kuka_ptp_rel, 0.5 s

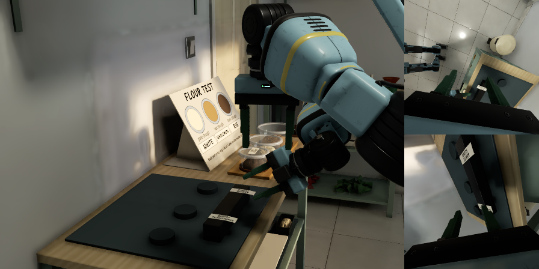R joints 136 12 -102 112 42 -97 28, 569 -21 930, 84 -14 -52, -49 22 -84, 46. L joints 155 35 -88 81 -66 114 142, 517 219 1122, 0 0 -100, 100 0 0, 66. Torso joints 308. Base. Camera 450 1000 1370, 22 -93 -28, -97 -22 -3

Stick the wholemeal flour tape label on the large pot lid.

R: PTP_REL {A1 -2.53, A2 -8.08, A3 -5.33, A4 -6.10, A5 -6.24, A6 0.12, A7 -2.30}
